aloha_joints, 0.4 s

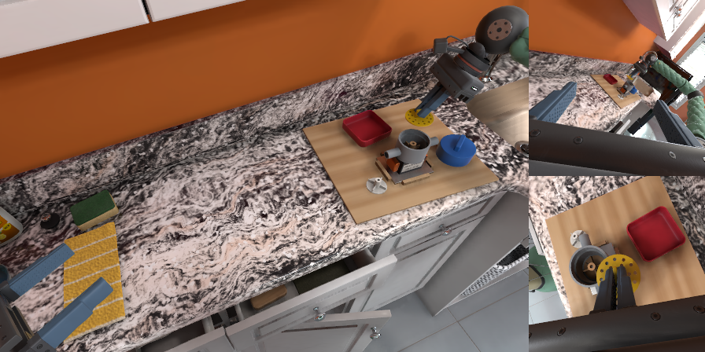R joints 46 117 -41 108 -45 75 -56, 495 -696 1060, 30 40 -87, 79 -61 -1, 4. L joints 56 24 -15 123 -84 68 15, 625 39 1214, 10 -99 -7, -93 -12 33, 110. Torso joints 484. Camera 331 -14 1584, 46 -43 -77, -73 -68 -6
[0.976, 0.417, -0.267, 2.146, -1.458, 1.192, 0.260, 1.00, 0.801, 2.047, -0.707, 1.881, -0.788, 1.301, -0.971, 0.04, 0.484]

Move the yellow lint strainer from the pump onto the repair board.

[0.975, 0.417, -0.266, 2.147, -1.456, 1.192, 0.260, 1.00, 0.745, 2.024, -0.790, 1.793, -0.860, 1.138, -0.862, 0.00, 0.484]
